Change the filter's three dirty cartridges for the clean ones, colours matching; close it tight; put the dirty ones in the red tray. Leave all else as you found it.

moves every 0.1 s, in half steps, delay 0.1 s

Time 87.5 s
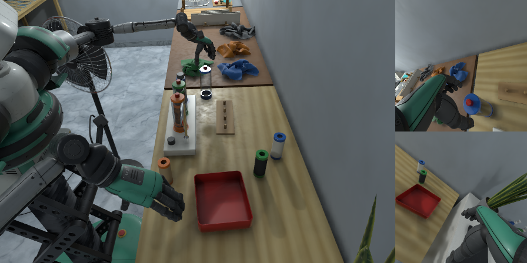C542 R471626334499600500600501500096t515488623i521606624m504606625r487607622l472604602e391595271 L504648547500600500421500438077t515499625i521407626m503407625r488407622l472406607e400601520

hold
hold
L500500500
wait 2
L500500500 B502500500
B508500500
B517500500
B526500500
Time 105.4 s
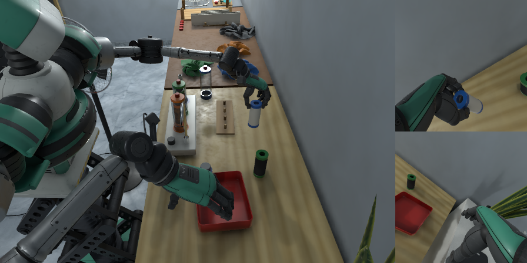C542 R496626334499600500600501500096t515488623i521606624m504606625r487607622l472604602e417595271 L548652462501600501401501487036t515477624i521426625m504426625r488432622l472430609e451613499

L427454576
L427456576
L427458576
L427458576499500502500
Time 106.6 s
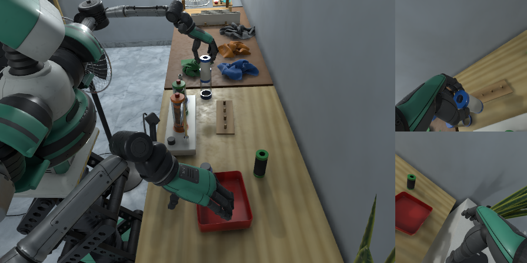C542 R496626334499600500600501500096t515488623i521606624m504606625r487607622l472604602e417595271 L501628511500600501401500487036t515477624i522426626m504426626r488432622l472430609e396586525

L424484579497500501500
L427492578t502481495i499514497
L435498569t502485497i499511498m500508498
L449502555
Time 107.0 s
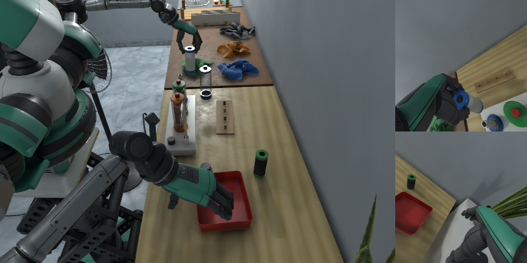C542 R496626334499600500600501500096t515488623i521606624m504606625r487607622l472604602e417595271 L485626527500600500401500487036t515478624i522426626m504426626r488432622l472430609e379579522

L470504530
Lm500507498
L500500500
hold
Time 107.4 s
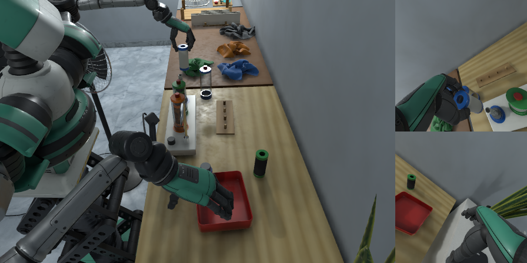C542 R496626334499600500600501500096t515488623i521606624m504606625r487607622l472604602e417595271 L480626533500600500401500487037t516479624i521426626m504427626r488432622l472430609e372577519

L499500497503500499500
L486504482510500494500
L472508466517500488500
L464510456521500484500
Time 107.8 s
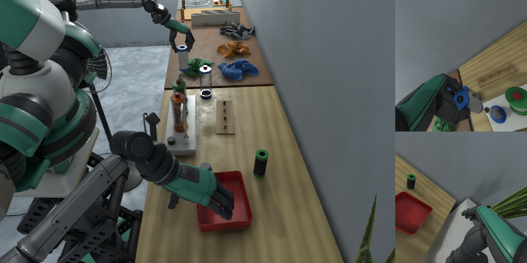C542 R497626335499600500600501500096t515488623i521606624m504606625r487607622l472604602e417595271 L478627531503600505401503487037t516479624i521426626m503427625r488432622l472430609e371576518

L464510451521500484500t500483496m501506498
L466510452521500484500
L469512458519500485500t500480495i499512497m501507498
L482512473t501478494i499513497
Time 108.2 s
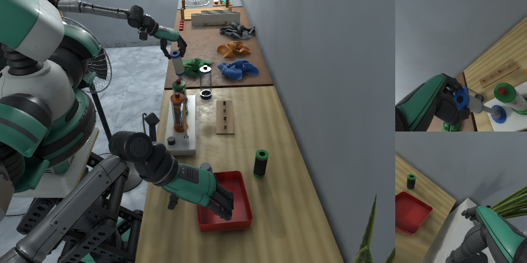C542 R496626334499600500600501500096t515488623i521606624m504606625r487607622l472604602e417595271 L471629522515597521402517489037t515478624i521426626m504427625r488432622l472430609e359571510

L494512490t502476493i499514496m500509497
L503508504t502479495i499512498m500508498
L506504510500500500500t501484496i499510498m500507498
L508500511
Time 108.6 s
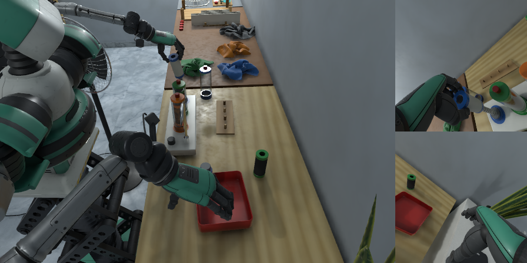C542 R496626334499600500600501500096t515488623i521606624m504606625r487607622l472604602e417595271 L470631520517596523403520489036t515478624i521426625m504427625r488432622l472430609e355571508

L507500512499500502500
L511498519488500510500e522498515
L518496527478500518500e539502526
L522494528472500520500
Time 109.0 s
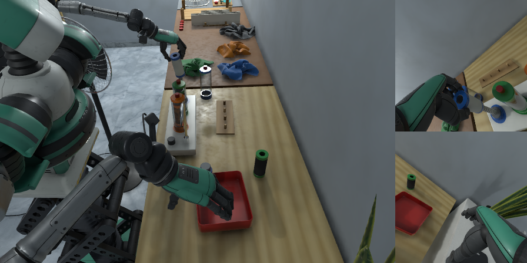C542 R496626334499600500600501500096t515488623i521606624m504606625r487607622l472604602e417595271 L472631523513598518402515488037t515478624i521426625m504427625r488432622l472430609e358571510

L520498523472500520500t501482496i500511498
L514500513480500513500t501480495i500513497
L505504504490500506500t501477494i500514497m501508497
L498504499496500503500t502476494
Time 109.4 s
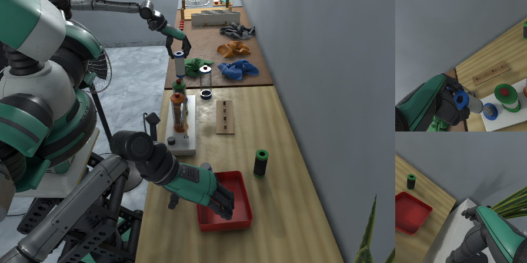C542 R497626335499600500600501500096t515488623i521606624m504606625r487607622l472604602e417595271 L475632527501600501401501487036t515478624i521427625m504427625r488432622l472430609e367573516

L496504498i499514497
Lm500509498
hold
hold
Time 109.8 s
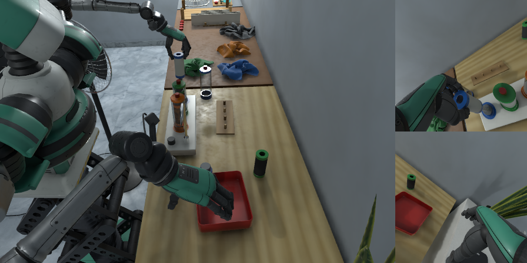C542 R496626334499600500600501500096t515488623i521606624m504606625r487607622l472604602e417595271 L475633526500600500401500487036t515478624i521426625m504427625r488432622l472430609e368574516

L500526500
L500556500
L500574500
L500576500
